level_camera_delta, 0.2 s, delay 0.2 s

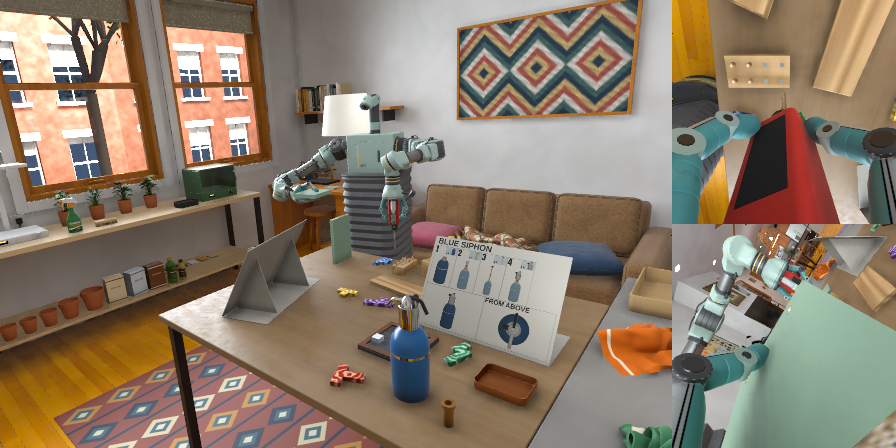R -118 397 2041, 79 0 -61, 0 100 1, 8, tips 0 -21 145, 4 5 145, -5 6 142. L 210 463 1755, 0 100 0, -13 0 -99, 40, tips 0 26 145, 26 -15 145, -24 -14 145. Base. Camera 705, -2 26 97, 100 7 0

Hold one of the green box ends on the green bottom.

R518576489500500501538t498541468i467467454m533477459 L501534500500500500485t501467482i449523452m551522454 B500500500
